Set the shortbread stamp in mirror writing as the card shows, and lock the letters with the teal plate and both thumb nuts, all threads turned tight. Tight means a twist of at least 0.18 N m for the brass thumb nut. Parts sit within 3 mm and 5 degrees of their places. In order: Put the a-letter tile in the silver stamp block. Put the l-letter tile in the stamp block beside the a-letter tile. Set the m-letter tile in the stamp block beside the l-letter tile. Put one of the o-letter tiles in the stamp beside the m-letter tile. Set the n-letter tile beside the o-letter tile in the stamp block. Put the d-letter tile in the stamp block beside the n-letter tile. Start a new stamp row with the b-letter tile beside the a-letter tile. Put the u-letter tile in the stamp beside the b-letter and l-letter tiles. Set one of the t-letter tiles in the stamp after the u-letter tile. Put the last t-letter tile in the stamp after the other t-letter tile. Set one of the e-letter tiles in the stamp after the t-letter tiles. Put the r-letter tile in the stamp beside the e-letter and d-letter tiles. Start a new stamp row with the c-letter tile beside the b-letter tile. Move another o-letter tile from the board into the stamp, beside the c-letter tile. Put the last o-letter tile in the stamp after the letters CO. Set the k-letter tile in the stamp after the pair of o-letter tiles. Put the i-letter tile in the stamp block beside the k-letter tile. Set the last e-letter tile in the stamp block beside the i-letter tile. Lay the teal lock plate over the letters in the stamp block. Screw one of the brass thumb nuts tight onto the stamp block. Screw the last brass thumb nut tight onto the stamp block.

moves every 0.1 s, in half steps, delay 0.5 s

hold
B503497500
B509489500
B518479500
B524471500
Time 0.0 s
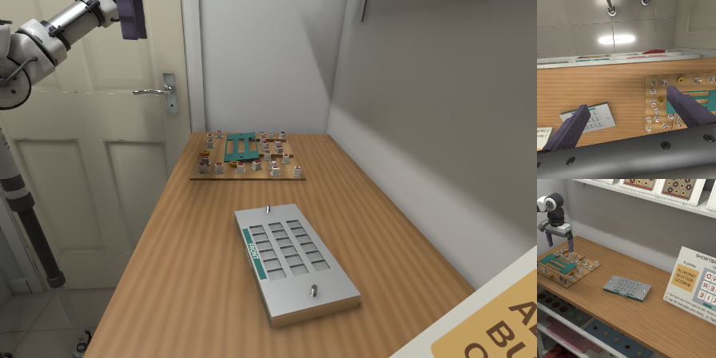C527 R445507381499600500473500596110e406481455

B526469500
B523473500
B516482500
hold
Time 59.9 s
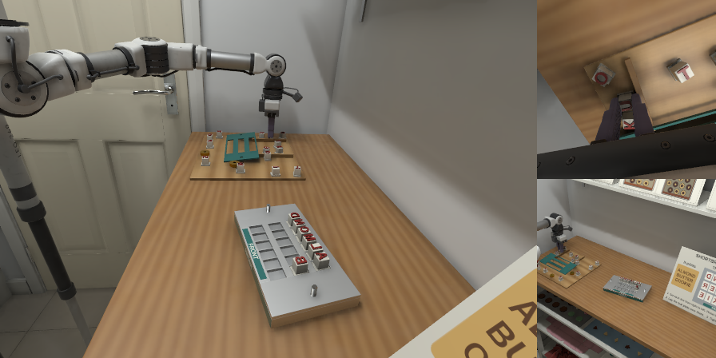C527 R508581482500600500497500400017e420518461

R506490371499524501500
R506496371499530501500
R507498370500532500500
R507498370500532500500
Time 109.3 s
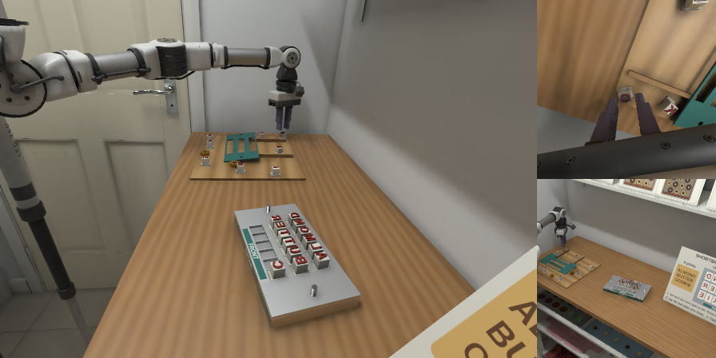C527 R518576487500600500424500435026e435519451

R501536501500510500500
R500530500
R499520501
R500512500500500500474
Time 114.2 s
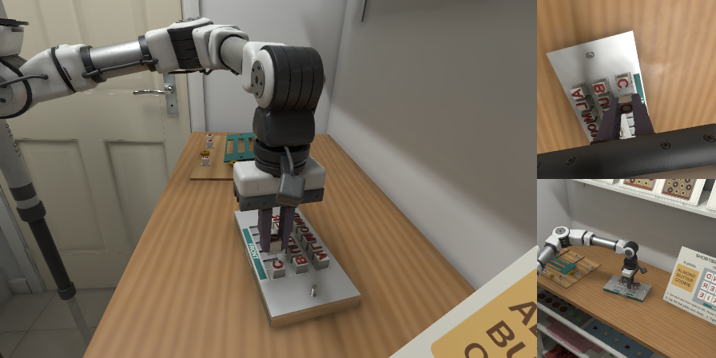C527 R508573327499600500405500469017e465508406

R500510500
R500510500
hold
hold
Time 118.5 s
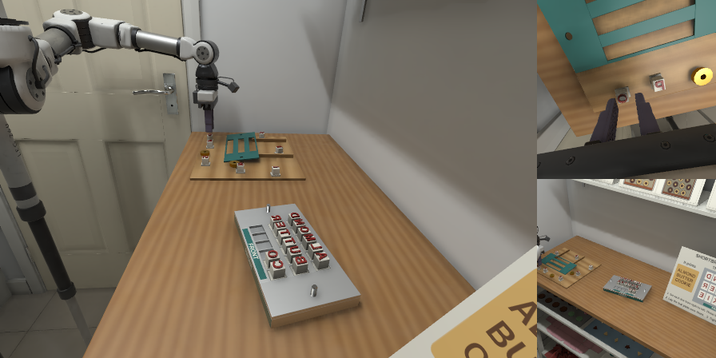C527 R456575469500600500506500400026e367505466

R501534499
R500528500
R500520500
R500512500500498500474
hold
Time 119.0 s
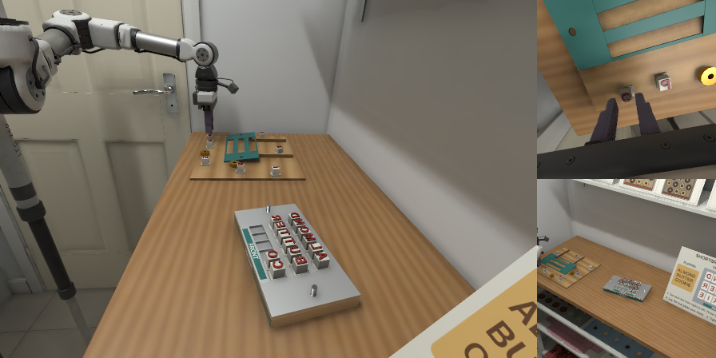C527 R456576470500600500507500400026e366505466

R500500500500500500500
R500500500
R500496500
R500474500
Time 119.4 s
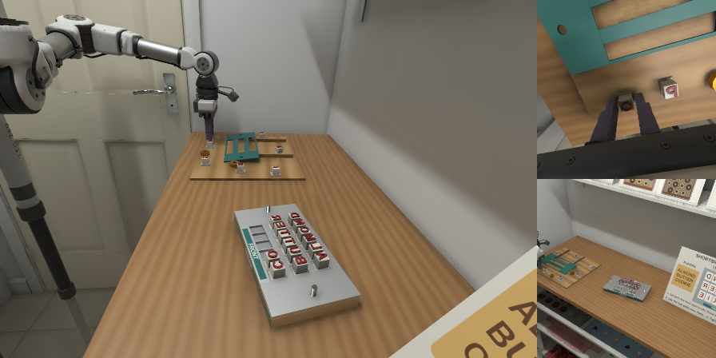C527 R456582470500600500507500400026e367508467

R503450494
R512434467500504500500
R523436431500508500500
R536454400500516500500
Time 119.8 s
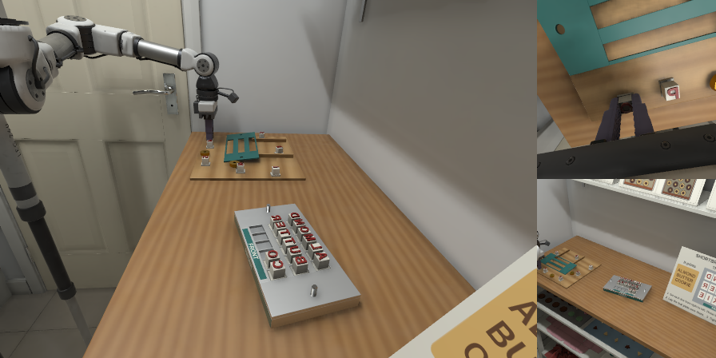C527 R456582470500600500508500400017e367508467

R541478383499522501500
R545492373499530501500
R545496373500534500500
R545498373499538499500
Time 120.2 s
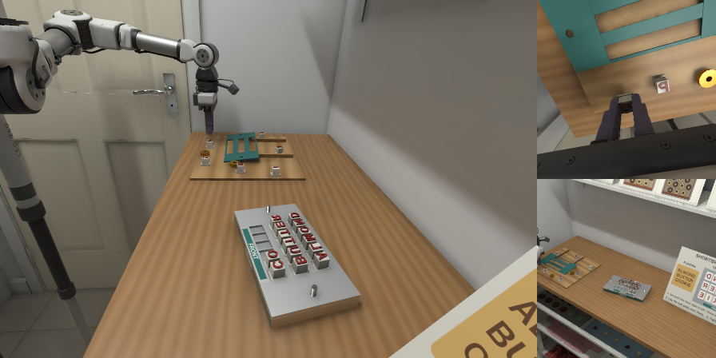C527 R457574468500600500507500400017e367504466

R545500373499540499500
R545500373500540500500
R545500373500540500500
R545500373499540501500
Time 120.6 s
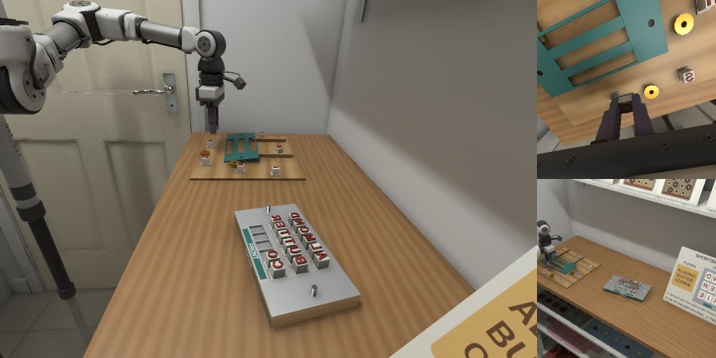C527 R465568445500600500492500400017e378499465

R545500373497540500500
R545500373499538499500
R544500374499538499500
R543500373500540500500e610516436
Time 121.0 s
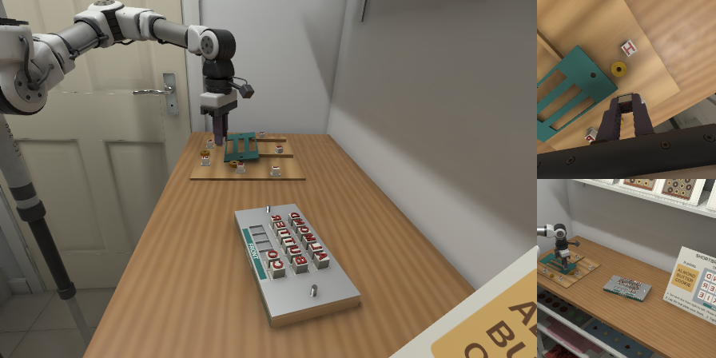C527 R475567420500600501466501406017e396498463

R545500373500540500500e607514424
R545502373499540499500e599514418
R545502373499538499500
R544504374499538499500
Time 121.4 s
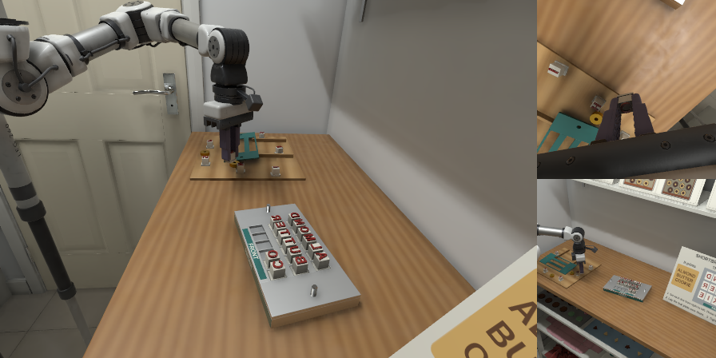C527 R484567394500600500441500419017e419498456

R544506377500538500500
R540512387500532500500
R535516401499526499500
R526520428499518499500
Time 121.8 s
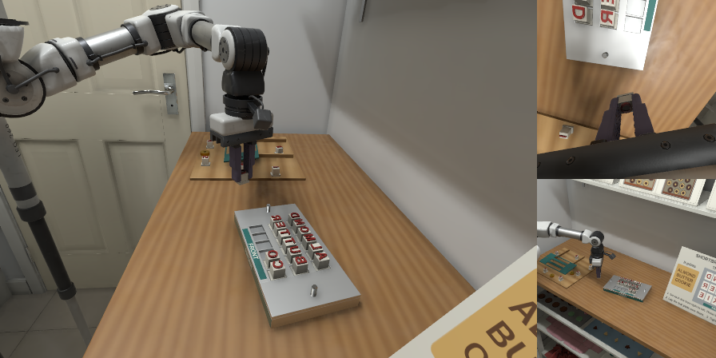C527 R493568368499600500421500439017e441501441

R518518454499510499500
R511510477500504497500
hold
R500500500
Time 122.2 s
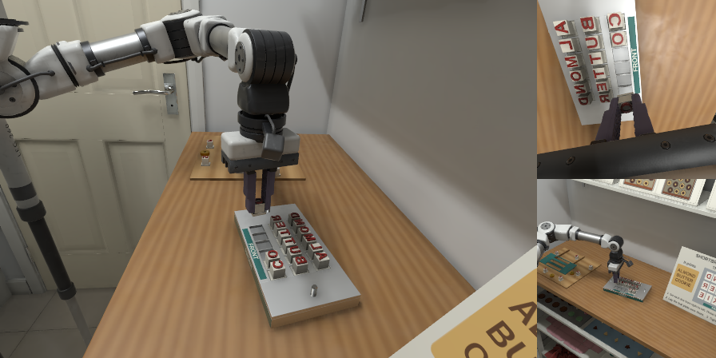C527 R502569343499600501408499461017e457504421

hold
hold
R500514500
R499528499
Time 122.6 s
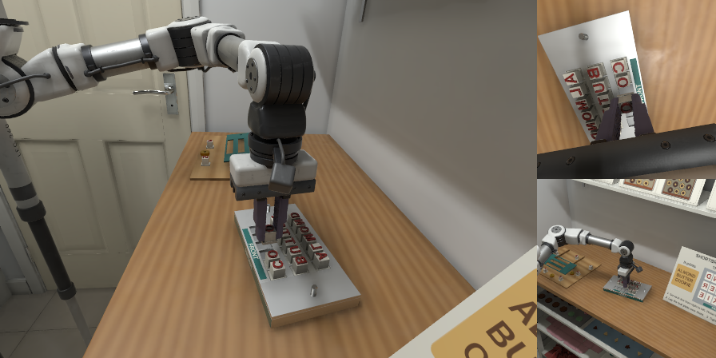C527 R506573332500600500405500469017e463507411

R499532499
R500524500
R501516501
R500512500
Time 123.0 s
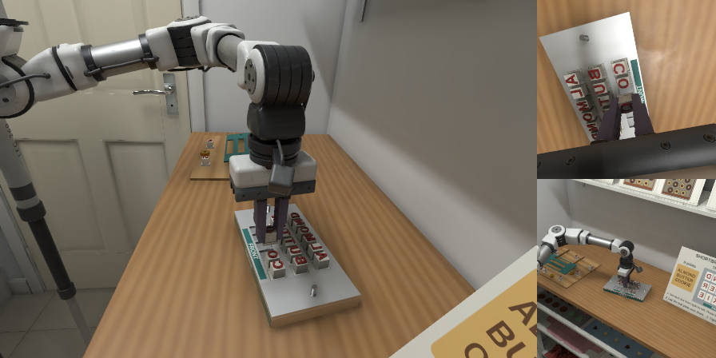C527 R506573332500600500405500469017e463507411

R500512500
R500512500
hold
hold
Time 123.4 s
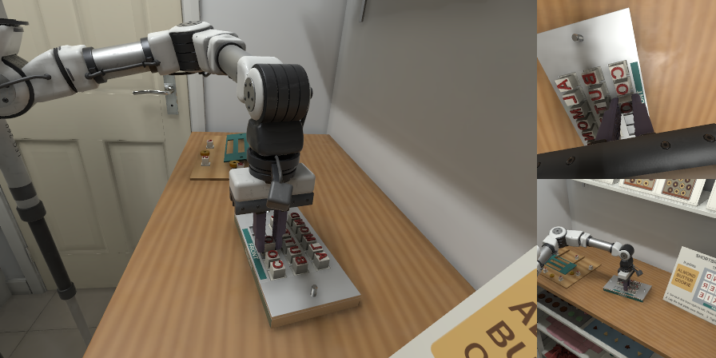C527 R506578332500600501405500469017e463509411

R500506500500500500510
R500504500500500500509
hold
hold
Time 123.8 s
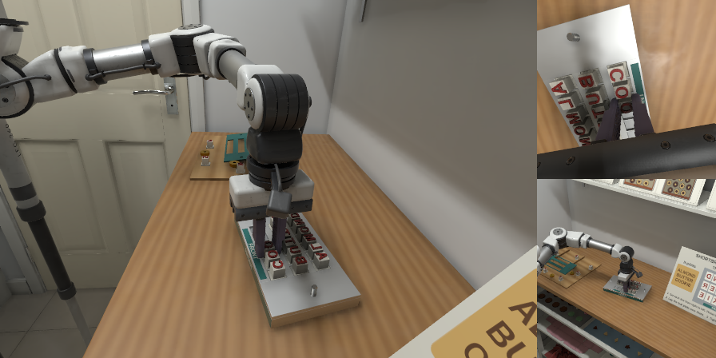C527 R506580332500600500405500469017e463511411

hold
R500500500
R500488500
R500464500
R499448524500494500500
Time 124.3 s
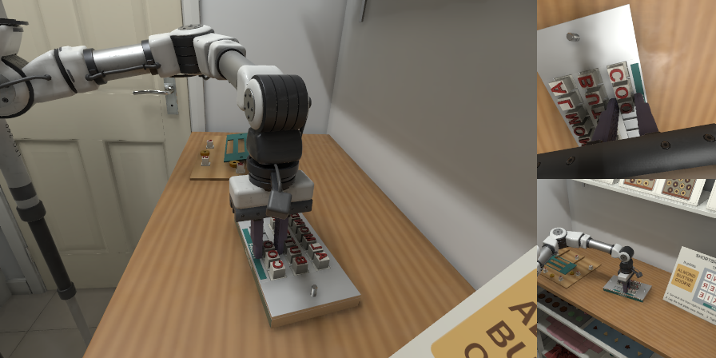C527 R506581332500600500405500469027e463511411

R498452561500486500500
R496466598500470500500
R497482618499450501500
R496492625499428501500
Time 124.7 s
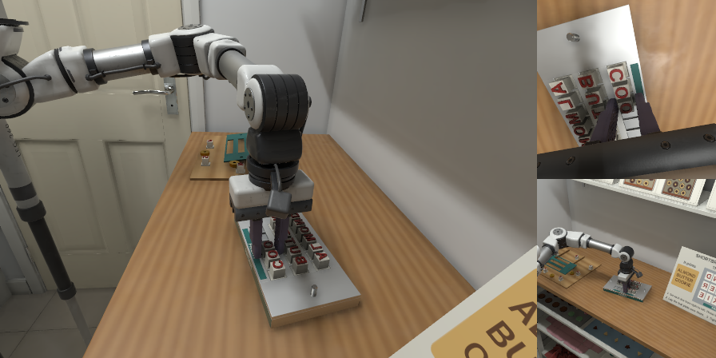C527 R506579332500600500405500469026e463511411

R496498627500408500500
R494500626500394500500
R497500626500388500500
R497500626500386500500e436492563
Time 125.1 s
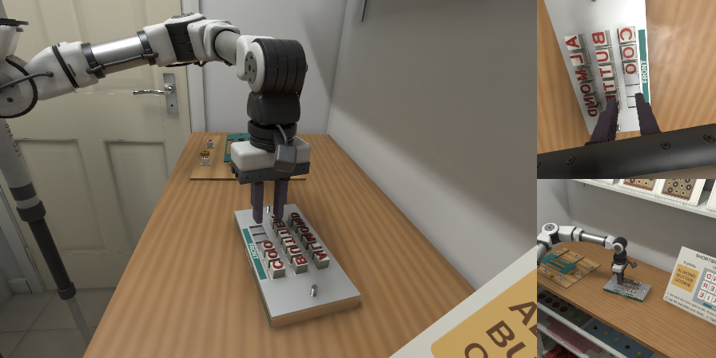C527 R505571346500600500410500456026e458505420

R496500627500384500500e437510561
R494500626499384501500e437508556
R496500627500386500500
R497500626500386500500
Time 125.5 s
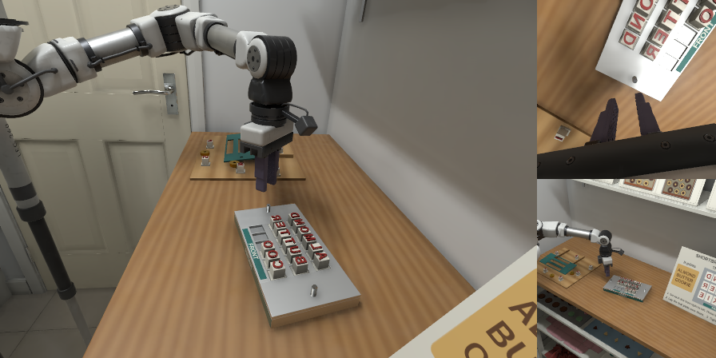C527 R504570371500600500456500410026e445501436

R497500626500384500500e445510539
R496500627500384500500e452516534
R496502627500384500500e453506527
R494500626500386500500
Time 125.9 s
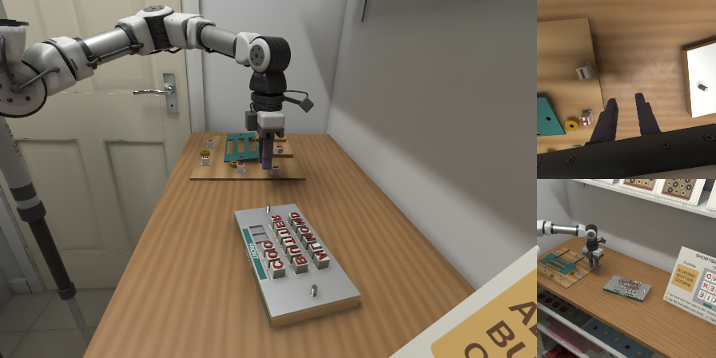C527 R503570397500600500535500406026e432501449

R496500625500386500500
R496502627500384500500
R497502626500384500500
R497504626500386500500
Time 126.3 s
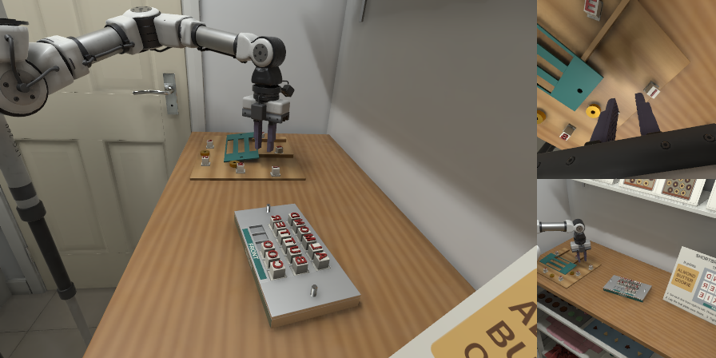C527 R502570423500600500592500461026e420501456

R496506625500392500500
R495512619501402499500
R496518603501420499500
R497520579500440500500
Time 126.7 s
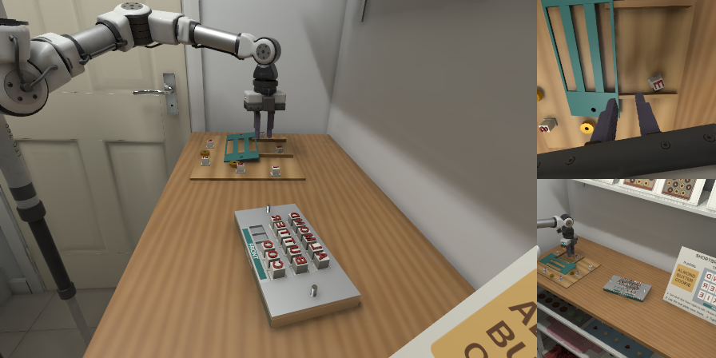C527 R501570448500600499592500540026e413499459

R499520554500462500500
R501514531501480501500
R502506513
R500502503
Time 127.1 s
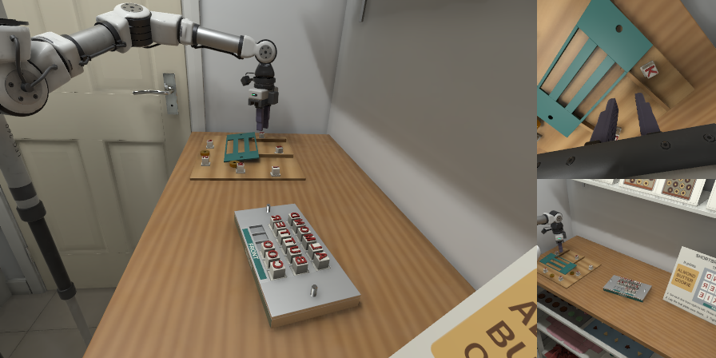C527 R500572473500600500541500591026e411500460

hold
hold
R500510500501502499500
R500522500
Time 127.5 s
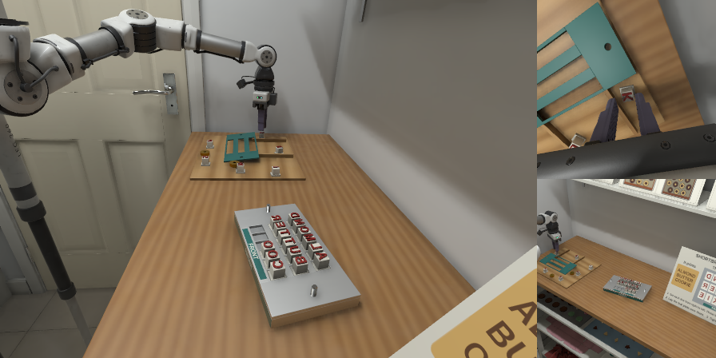C527 R500575483500600500518500598026e413503460

R500528500500502500500
R500524500
R500516500
R500510500500500500474
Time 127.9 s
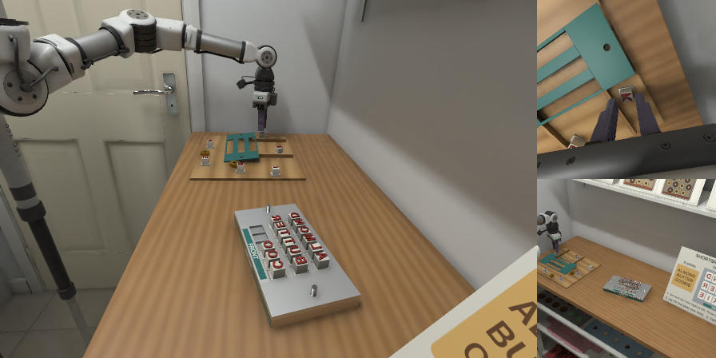C527 R500576483500600500518500598026e413504460

hold
hold
hold
hold
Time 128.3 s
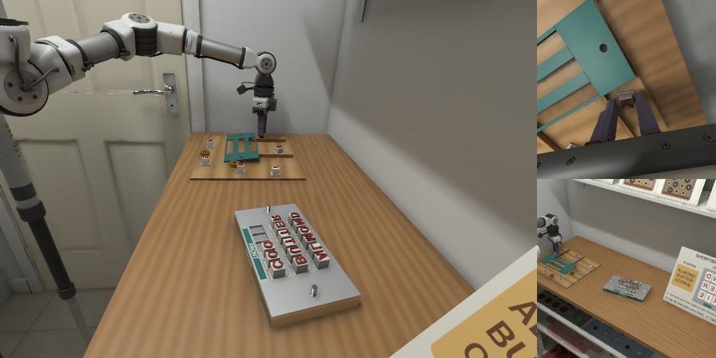C527 R499581483500600500519500598026e413506461

hold
hold
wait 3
R500496500
R500476500
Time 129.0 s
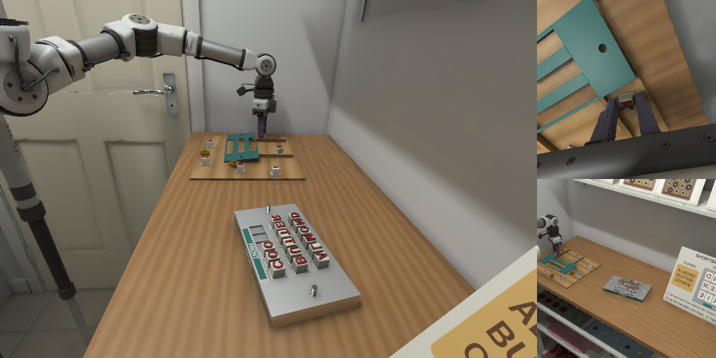C527 R499581483500600500519500598026e413506461

R500452494500502500500
R500436470500508500500
R502436439500520500500
R503454407500538500500
R502474387500558500500
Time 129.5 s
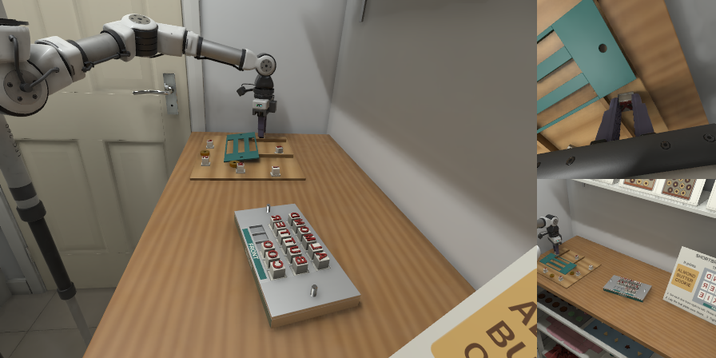C527 R499581483500600500519500598017e413506461

R503490377499580501500e497492497
R504496375499598501500e506518505
R504500375499610501500e512534508
R503500377500614500500e520526502
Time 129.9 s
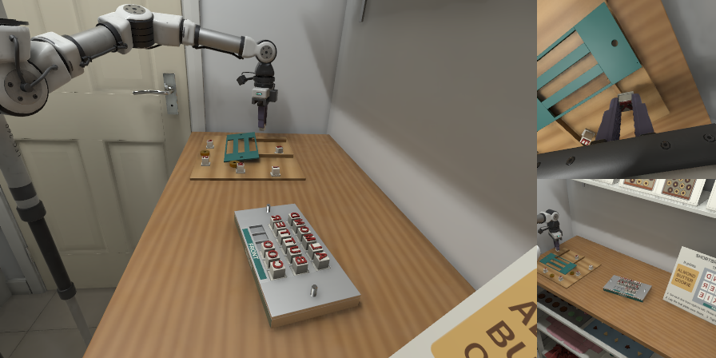C527 R500570478500600500525500597017e412500459

R502500375501614501500e528516493
R502498375501616501500
R503500377499616501500
R504500375499616501500
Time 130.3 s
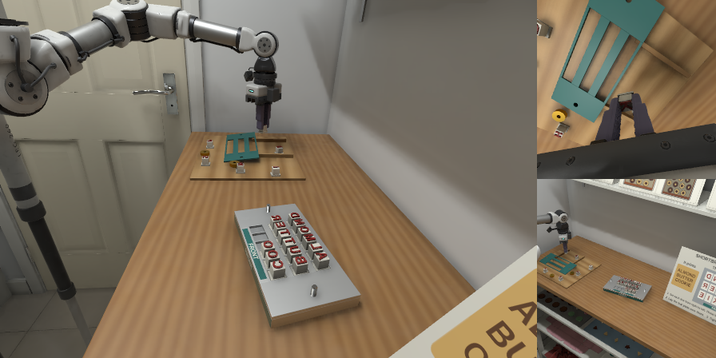C527 R501567454500600500570500571017e411497459

R504502375500614500500
R503500374500614500500
R502500375500616500500
R502500375500616500500
